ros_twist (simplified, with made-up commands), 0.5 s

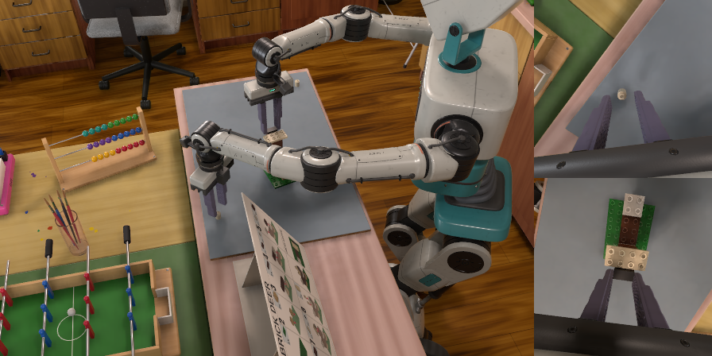R 543 33 951, 0 -1 -100, 77 64 -1, 31. L 621 301 879, 0 0 -100, -27 -96 0, 37. Base. Camera 169 1258 2112, 21 -65 -73, -96 -27 -3

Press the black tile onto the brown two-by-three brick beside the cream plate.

right_twist: {linear: {x: -0.003, y: 0.003, z: -0.005}, angular: {x: 0.00, y: 0.00, z: 0.00}}
right_gripper: {position: 0.000}
left_twist: {linear: {x: 0.001, y: 0.001, z: -0.007}, angular: {x: 0.00, y: 0.00, z: 0.00}}
left_gripper: {position: 0.037}
cmd_vel: {linear: {x: 0.000, y: 0.000}, angular: {z: 0.000}}
